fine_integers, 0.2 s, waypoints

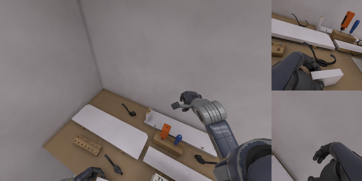R 431 -340 1217, 24 -9 -97, 91 -33 26, 40, tips 15 20 125, 24 74 125, 7 74 125, -10 40 66, -22 39 60. L 242 154 901, -38 -73 -57, -89 46 0, 19, tips 15 -30 125, 24 -64 125, 6 -64 126, -10 -41 66, -21 -39 60. Base. Camera 112 -17 1706, 69 -14 -71, -20 -98 0
43098,-34043,121673,23930,16660,2202,3963,1468,1956,12483,2395,7415,12532,682,7423,12538,-975,3993,6596,-2159,3911,5958,24232,15444,90087,11710,-19199,6032,1864,1546,-3006,12506,2367,-6387,12541,615,-6352,12597,-957,-4064,6649,-2128,-3921,5994,0,0,0

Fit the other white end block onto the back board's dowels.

43096,-34052,121663,23935,16679,2184,3960,1478,2010,12439,2354,7401,12531,685,7474,12496,-978,3985,6594,-2143,3912,5966,24229,15432,90069,11716,-19198,6029,341,1546,-3905,12206,2367,-6086,12441,615,-5852,12397,-957,-4064,6549,-2104,-3925,6022,-23,3,0
